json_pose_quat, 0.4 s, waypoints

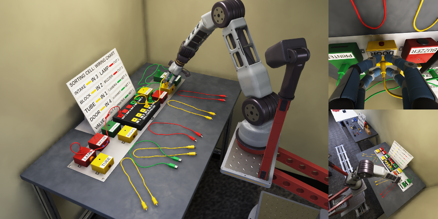R 868 -274 71, 45 4 -89, 1 100 5, 5, tips 18 -11 147, 18 10 147, -18 12 147, -18 -12 147. Base. Camera 270 1028 930, 35 -72 -60, -91 -42 -2
{"arm": {"position": [0.868, -0.274, 0.071], "rotation": [0.229, 0.013, 0.973, 0.025], "gripper": 0.005, "thumb": [0.018, -0.011, 0.147], "index": [0.018, 0.010, 0.147], "middle": [-0.018, 0.012, 0.147], "ring": [-0.018, -0.012, 0.147]}, "base": [0.000, 0.000, 0.000]}

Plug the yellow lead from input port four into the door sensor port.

{"arm": {"position": [0.867, -0.273, 0.070], "rotation": [0.149, 0.007, 0.988, 0.028], "index": [0.018, 0.011, 0.147], "middle": [-0.018, -0.016, 0.133], "ring": [-0.018, 0.018, 0.131]}}
